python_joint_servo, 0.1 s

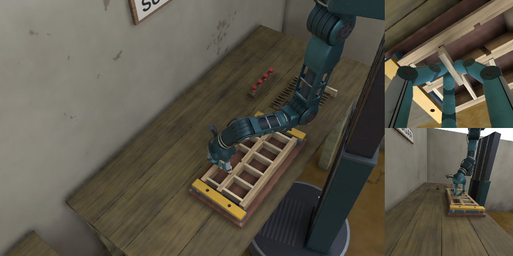R joints -54 1 110 -27 -82 -145, 323 235 103, -1 -9 -100, -97 -24 3, 9, tips 0 -11 151, 14 8 153, -9 5 150. Torso joints 842. Base. Camera 42 968 1260, 30 -57 -77, -92 -39 -7
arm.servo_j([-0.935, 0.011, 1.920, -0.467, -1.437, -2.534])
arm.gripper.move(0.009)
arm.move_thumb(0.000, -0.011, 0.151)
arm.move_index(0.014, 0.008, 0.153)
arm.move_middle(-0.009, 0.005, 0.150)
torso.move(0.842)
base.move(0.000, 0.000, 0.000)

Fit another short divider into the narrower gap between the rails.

arm.servo_j([-0.937, 0.023, 1.898, -0.472, -1.441, -2.535])
arm.gripper.move(0.000)
arm.move_thumb(0.000, -0.010, 0.150)
arm.move_index(0.005, 0.003, 0.149)
arm.move_middle(-0.007, 0.004, 0.149)
